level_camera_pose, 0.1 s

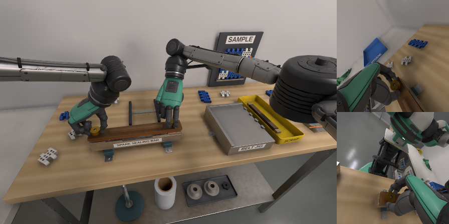R 28 346 381, 1 100 -1, -23 0 -97, 24, tips 14 25 125, 24 65 126, 6 64 126, -10 40 66, -22 39 60. L -218 347 333, 0 100 0, 100 0 2, 24, tips 15 -24 124, 24 -64 126, 6 -63 125, -10 -40 66, -21 -39 60. Base. Head -12 31. Camera 1296, 2 63 78, 100 -3 0
R507586345501600499477500403024t500500500i500500500m500500500r500500500l500500500 L445587333500600500600500502024t500500500i500500500m500500500r500500500l500500500 B500500500 E500500

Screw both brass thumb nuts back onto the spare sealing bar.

R507586345501600500450500414008t501512497i499491499m500497498r500500498l500500498 L445587333500600500596500473020t500497499i499502499m500503500l500499500
